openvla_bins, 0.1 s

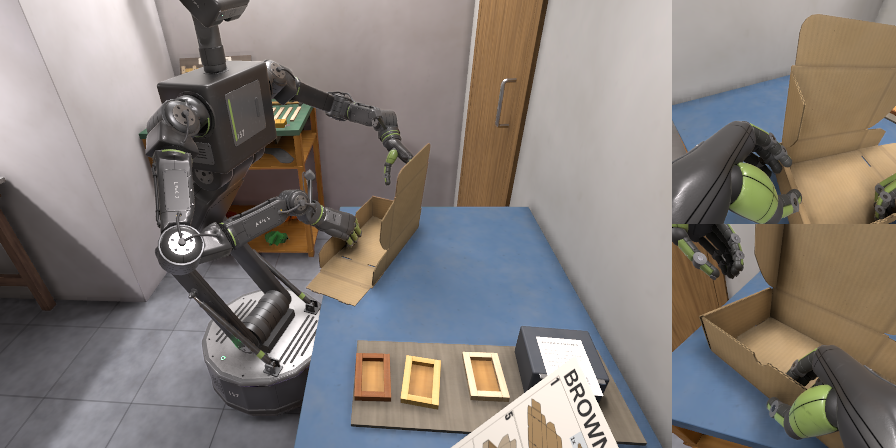R 29 28 1188, 17 46 87, 98 5 -21, 5, tips 23 42 122, 20 64 126, 4 60 124, -13 55 120, -28 60 109. L 175 -124 1228, -31 95 -10, -85 -23 48, 27, tips 15 -27 124, 21 -69 125, 4 -70 125, -13 -70 122, -27 -72 109. Base. Camera 694, -6 -84 -54

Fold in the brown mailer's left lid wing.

127 121 123 128 128 128 114 128 128 128 129 129 128 128 128 129 129 125 128 128 128 128 113 133 125 134 134 127 70 127 135 129 129 125 129 128 127 129 128 128 128 128 128 128 128 128 128
